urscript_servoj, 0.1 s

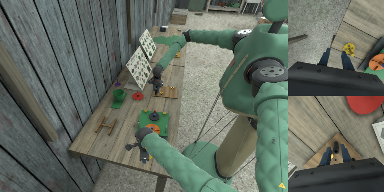R joints 71 50 -101 114 67 -72 3, 630 -206 54, 0 0 -100, 91 -41 0, 30. L joints 68 80 -93 119 74 -70 53, 571 479 121, 0 -1 -100, 19 -98 1, 36. Torso joints 810. Base. Camera 484 890 944, 17 -73 -66, -97 -24 2
servoj([1.2376, 0.8789, -1.7612, 1.9982, 1.1722, -1.2610, 0.0585]) # right
rq_move(185) # right
servoj([1.1833, 1.3920, -1.6161, 2.0822, 1.2895, -1.2258, 0.9275]) # left
rq_move(171) # left
set_torso([0.810])
set_base([0.000, 0.000, 0.0000])

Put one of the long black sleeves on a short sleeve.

servoj([1.2378, 0.8777, -1.7613, 1.9967, 1.1733, -1.2622, 0.0580]) # right
rq_move(255) # right
